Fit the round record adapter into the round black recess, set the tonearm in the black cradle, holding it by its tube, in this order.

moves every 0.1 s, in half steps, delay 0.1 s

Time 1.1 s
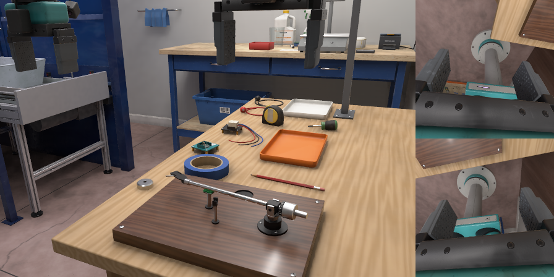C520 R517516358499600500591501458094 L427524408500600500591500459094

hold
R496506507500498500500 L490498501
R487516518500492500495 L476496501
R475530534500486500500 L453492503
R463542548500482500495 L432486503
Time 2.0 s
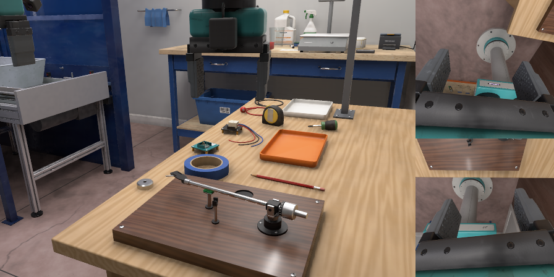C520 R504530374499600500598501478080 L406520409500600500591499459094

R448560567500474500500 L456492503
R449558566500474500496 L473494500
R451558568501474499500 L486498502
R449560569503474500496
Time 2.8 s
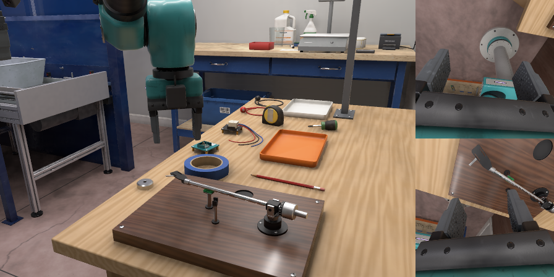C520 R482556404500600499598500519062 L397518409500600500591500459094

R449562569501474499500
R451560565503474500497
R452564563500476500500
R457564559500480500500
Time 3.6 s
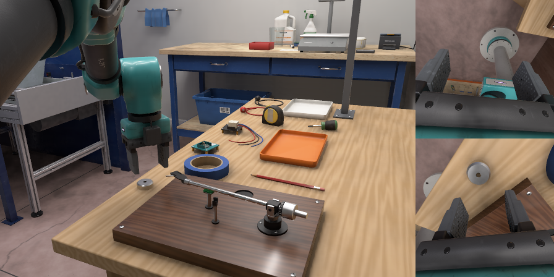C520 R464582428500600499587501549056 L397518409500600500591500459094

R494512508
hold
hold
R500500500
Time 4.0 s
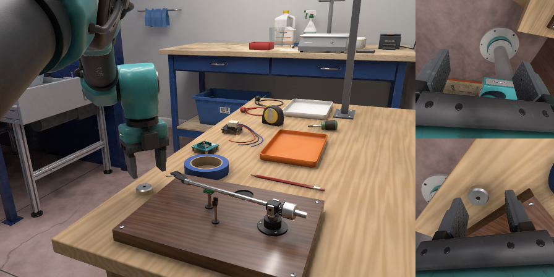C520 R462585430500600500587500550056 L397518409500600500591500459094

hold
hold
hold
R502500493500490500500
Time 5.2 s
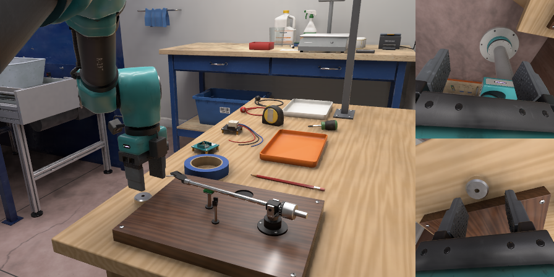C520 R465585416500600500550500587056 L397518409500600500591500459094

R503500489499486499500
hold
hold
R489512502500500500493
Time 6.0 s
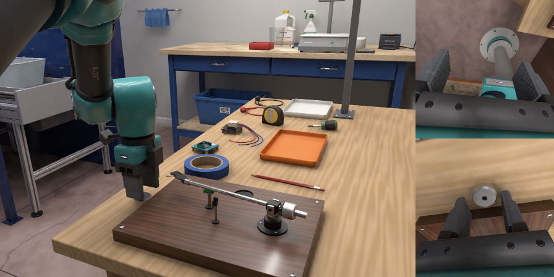C520 R462590415500600500542500591046 L397518409500600500591500459094

R500518500
R500510500
hold
hold
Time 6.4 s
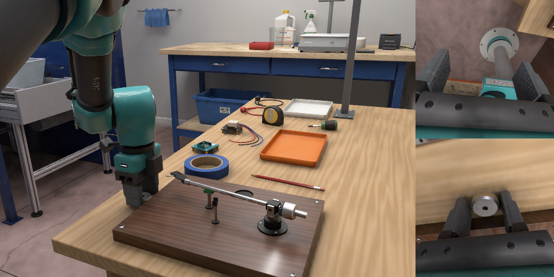C520 R462594415500600500542500591046 L397518409500600500591500459094

R500500500501500501480
hold
R500500500500500500500
hold
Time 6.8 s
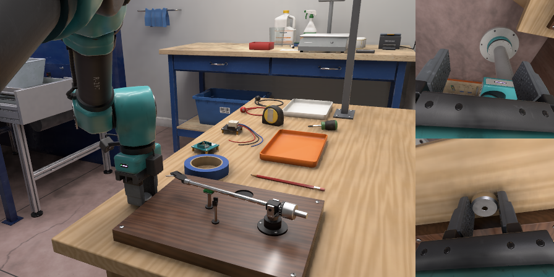C520 R462594415500600500542500591036 L397518409500600500591500459094

hold
hold
R501482501
R503462500
R504438499
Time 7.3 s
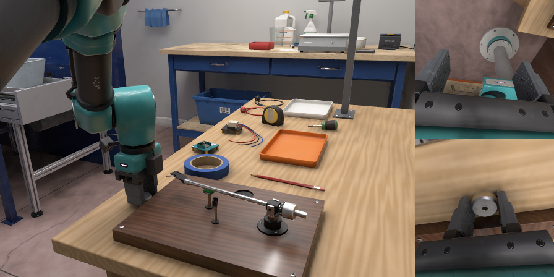C520 R462592416500600500542500591036 L397518409500600500591500459094

R506424497
R510406499
R518408499
R543424499
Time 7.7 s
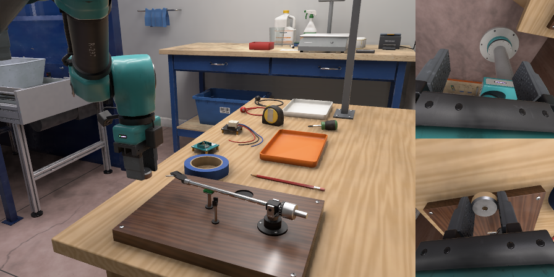C520 R463576415500600500542500591036 L397518409500600500591500459094

R570448495
R588474492
R594492492
R599500492
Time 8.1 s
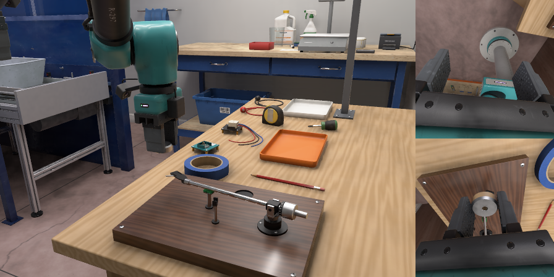C520 R477564414500600500542500591036 L397518409500600500591500459094

R599500492
R601502494
R595508494
R581528493
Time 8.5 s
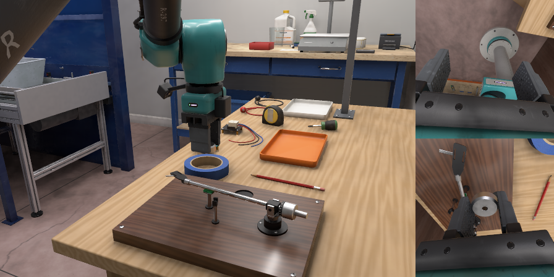C520 R499564413500600500542500591036 L397518409500600500591500459094

R567548493
R538556497
R518552499
R503540500
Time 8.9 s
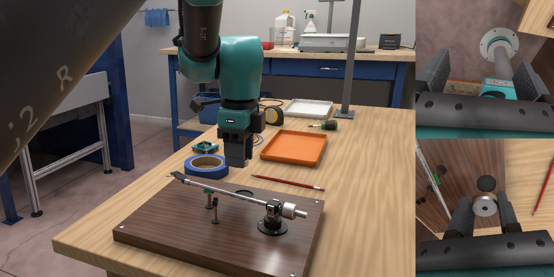C520 R513573411500600500542500591036 L397518409500600500591500459094

R501524499
R500510500
hold
hold
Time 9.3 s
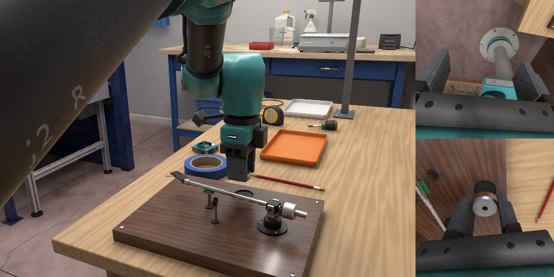C520 R514579411500600500542500591036 L397518409500600500591500459094

hold
R501516499
R504532496
R504536496
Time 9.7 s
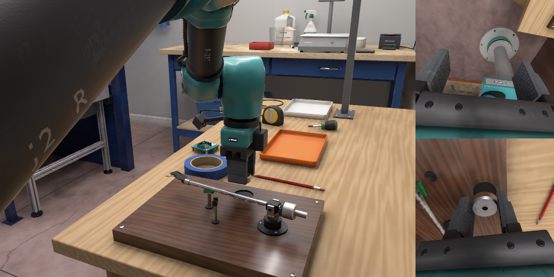C520 R514581411500600500542500591036 L397518409500600500591500459094

R506530497
R504524499
R501516499
R500512500
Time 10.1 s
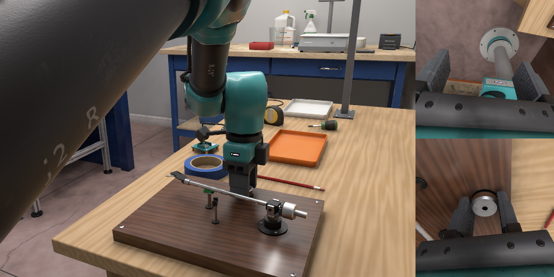C520 R515587411500600500542500591036 L397518409500600500591500459094

R500508500
R500504500
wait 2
R500502500500500500512
hold
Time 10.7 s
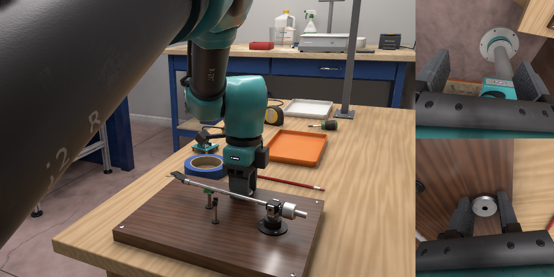C520 R515589411500600500542500591036 L397518409500600500591500459094

hold
hold
R500490500
R500474500500502500500
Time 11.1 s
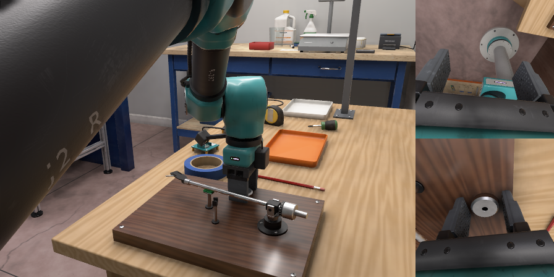C520 R515589410500600500542500591048 L397518409500600500591500459094

R500452500
R500430497500504500500
R498428477500506500492
R491448443500510500500
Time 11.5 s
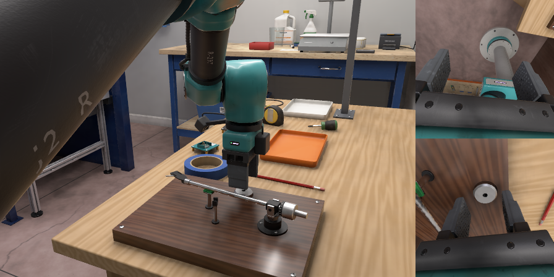C520 R515579410500600501544499590048 L397518409500600500591500459094

R487476419500514500489
R488498413499514501500
R491518429499510501494
R494536459500506500500
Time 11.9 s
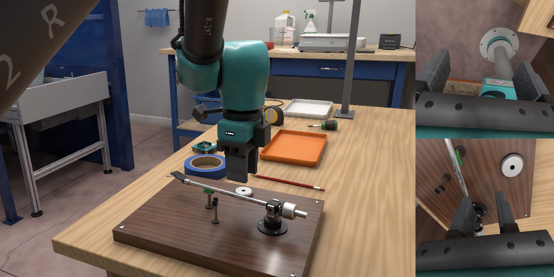C520 R513572395500600500552500585032 L397518409500600499591500459094

R498542480
R500532494
R500516500
R500506500
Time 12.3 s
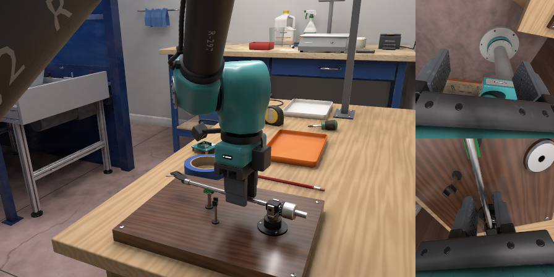C520 R512580389500600500554500584026 L397518409500600500591500459094

R500502500500500500497
R500500500
hold
hold
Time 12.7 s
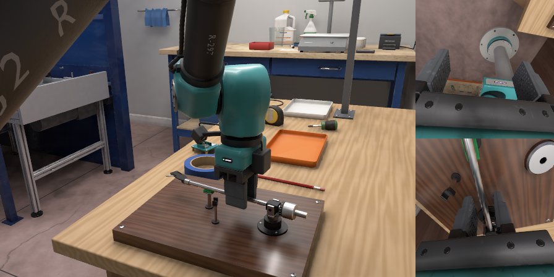C520 R512580389500600501554500584026 L397518409500600500591500459094

hold
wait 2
R500500500500500500492
R500500500499500499483
hold
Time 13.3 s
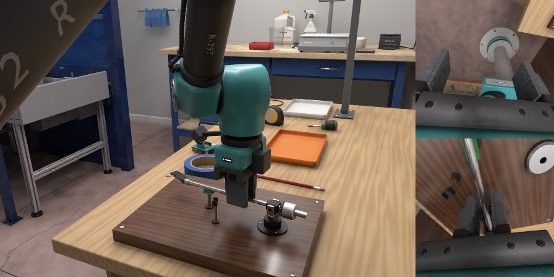C520 R512580389500600500554500584015 L397518409500600500591500459094

hold
hold
R500502500501502501497
R500500500501502501504
hold
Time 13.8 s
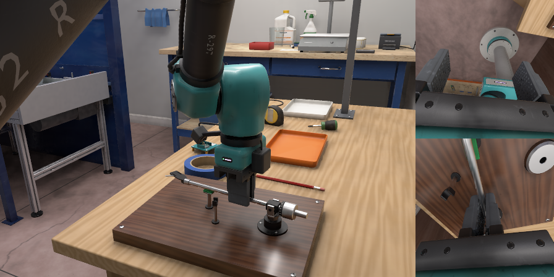C520 R512580389500600500554500584008 L397518409500600500591500459094

hold
hold
hold
R500498500501500504500
R500496500505498509500
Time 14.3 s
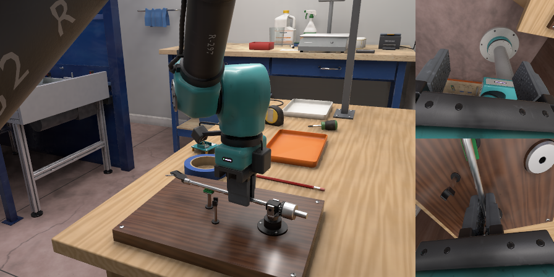C520 R512580389500600501554500584008 L397518409500600500591500459094

R499492499508496514500
R497492494508490514500
R497494491505484512500
R495496488504478507500
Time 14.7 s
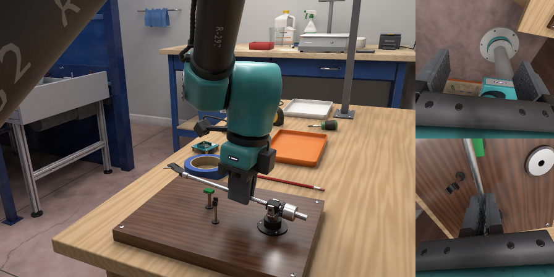C520 R512579388490599506550500587008 L397518409500600500591500459094

R495498486501472504500
R495500486500470500500
R496500484499472499500
R498500486497474497500
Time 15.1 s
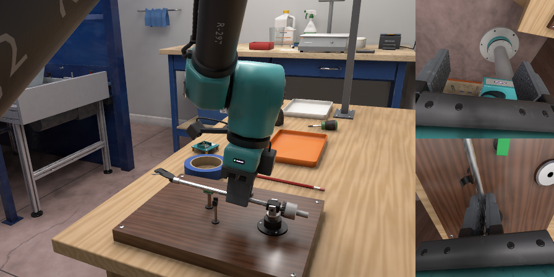C520 R510579385487599505531500595008 L397518409500600500591500459094

R499502490497482494500
R499504496499490490500
R501506499498496486500
R500508500498498486500
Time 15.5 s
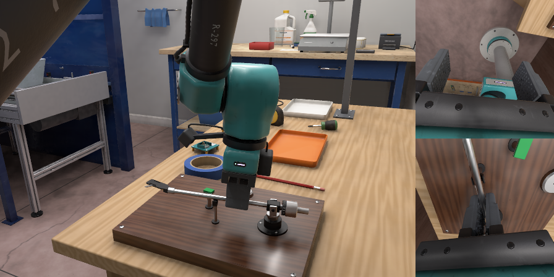C520 R510579384492600502519500598008 L397518409500600500591500459094

R500506500498500489500
R500504500499500490500
hold
hold
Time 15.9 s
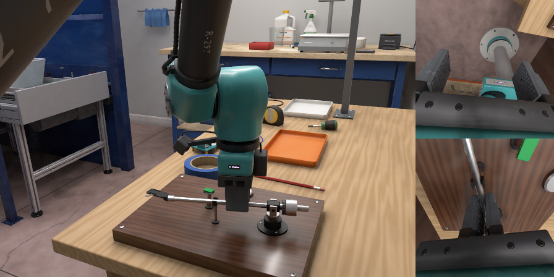C520 R510580384501600500519500598008 L397518409500600500591500459094

R499502501
hold
R500500500
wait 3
R500500500500500500512
hold
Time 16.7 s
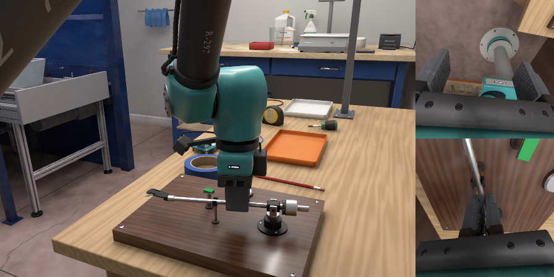C520 R510580384501600500519500598008 L397518409500600500591500459094

hold
hold
R500500500500500500513
R500486500
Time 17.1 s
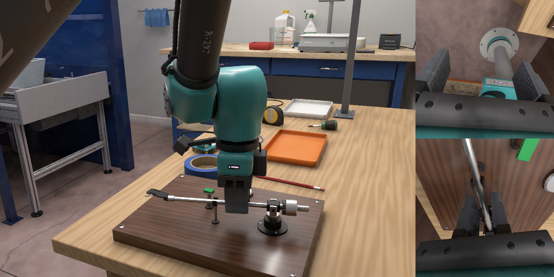C520 R510580384501600500519500598024 L397518409500600500591500459094

R500468500500500500518
R500442500
R499422501500500500515
R499420501
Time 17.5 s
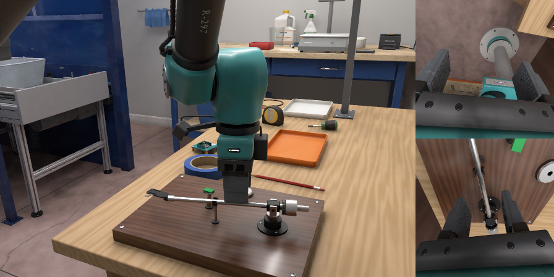C520 R510571384501600500519500598050 L397518409500600500591500459094

R500434500499500501505
R501452499
R500472500
R500486500
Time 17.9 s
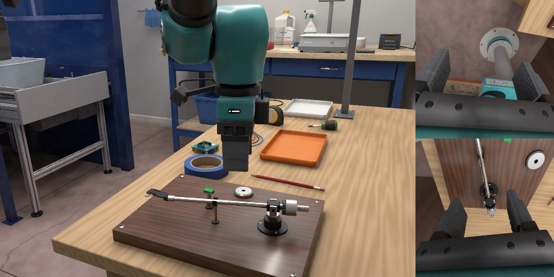C520 R510558384500600500519500598060 L397518409500600500591500459094

hold
hold
hold
hold
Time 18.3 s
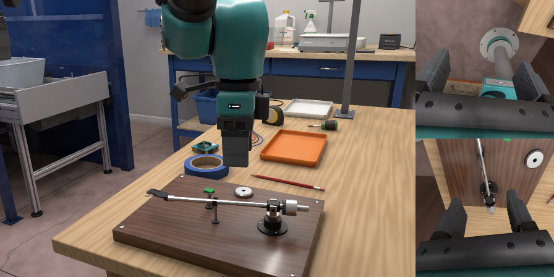C520 R510557384500600500519500598060 L397518409500600500591500459094

hold
hold
hold
hold
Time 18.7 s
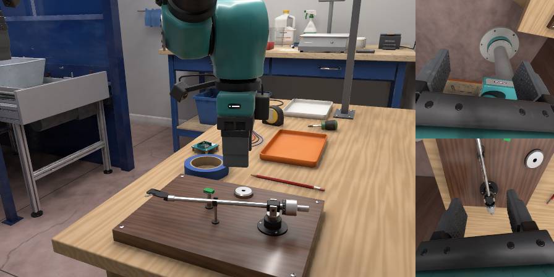C520 R510557384500600500519500598060 L397518409500600500591500459094

hold
hold
hold
hold
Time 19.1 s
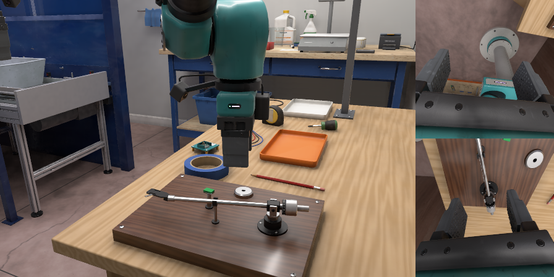C520 R510557384500600500519500598060 L397518409500600500591500459094

done
